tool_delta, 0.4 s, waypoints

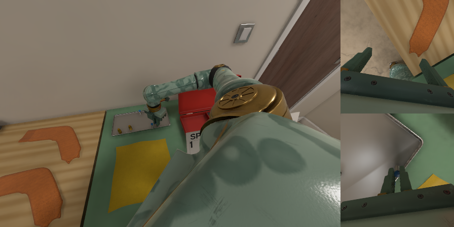R -79 525 402, 0 100 -1, 85 -1 -53, 12. L -463 410 -89, -22 97 14, 54 0 84, 110. Base. Head -57 48. Camera 1359, 0 74 67, 100 0 0

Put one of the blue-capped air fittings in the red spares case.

R501502471500500500488 L500500500 B500500500
